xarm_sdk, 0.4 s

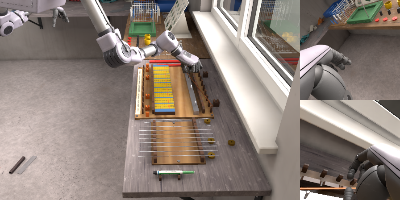R 397 -575 89, 12 -11 -99, 20 -97 13, 7, tips 16 29 108, 22 60 110, 5 44 74, -11 40 66, -27 37 59. L 487 386 190, 0 0 -100, -100 0 0, 96, tips 15 12 123, 26 -105 124, 5 -106 125, -16 -106 122, -40 -102 103. Base. Camera -819 -1019 743, 73 42 -53, 49 -87 -1
right.set_servo_cartesian([396.7, -574.6, 88.7, 172.4, -5.4, 12.5])
right.set_gripper_position(64)
right.move_thumb(15.7, 29.5, 108.0)
right.move_index(22.0, 59.8, 109.9)
right.move_middle(5.0, 43.6, 74.0)
right.move_ring(-11.3, 39.6, 65.8)
right.move_little(-26.9, 36.9, 59.3)
left.set_servo_cartesian([486.9, 386.1, 190.3, 180.0, 0.1, -90.1])
left.set_gripper_position(850)
left.move_thumb(15.0, 12.0, 123.1)
left.move_index(25.9, -105.5, 124.4)
left.move_middle(5.0, -106.2, 125.3)
left.move_ring(-16.1, -106.3, 121.7)
left.move_little(-39.7, -102.0, 103.2)
base.move(0.0, 0.0, 0.0)

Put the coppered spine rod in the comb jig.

right.set_servo_cartesian([400.6, -581.6, 77.4, 172.4, -5.4, 12.5])
right.set_gripper_position(47)
right.move_thumb(15.8, 32.2, 108.6)
right.move_index(22.0, 60.7, 109.5)
right.move_middle(5.0, 43.8, 74.6)
right.move_ring(-11.3, 40.6, 66.4)
right.move_little(-27.0, 38.0, 59.7)
left.move_index(25.9, -105.4, 124.4)
